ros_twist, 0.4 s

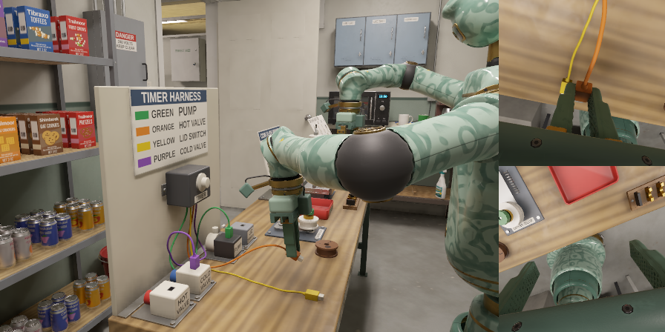R 453 -142 1008, 0 0 -100, 0 -100 0, 110. L 421 327 871, -13 -1 -99, 17 -99 -1, 17. Camera 127 991 1192, 51 -84 -20, -86 -52 0

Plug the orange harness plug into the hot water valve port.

right_twist: {linear: {x: 0.000, y: 0.000, z: 0.000}, angular: {x: 0.00, y: 0.00, z: 0.00}}
right_gripper: {position: 0.110}
left_twist: {linear: {x: 0.142, y: 0.220, z: 0.056}, angular: {x: 0.18, y: -0.97, z: 0.01}}
left_gripper: {position: 0.000}
